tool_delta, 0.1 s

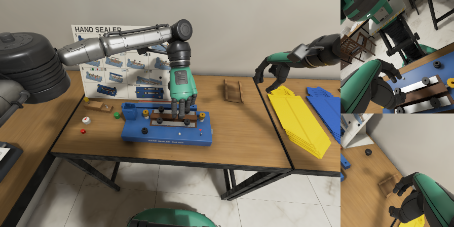R 311 322 374, 0 100 0, -26 0 97, 31, tips 15 24 124, 23 69 125, 6 70 125, -10 40 66, -21 39 60. L 15 369 307, 0 100 1, -11 -1 99, 31, tips 16 -24 124, 24 -70 125, 6 -69 125, -10 -40 65, -22 -39 59. Base. Head 4 43. Camera 496, -1 79 62, 100 1 0

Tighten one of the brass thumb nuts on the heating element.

R500500500500500500501t500499500i500501500m500500500r500500499l500500500 L526510501501500481499t499500500i500500500m500500500r500500501l500500500 B500500500
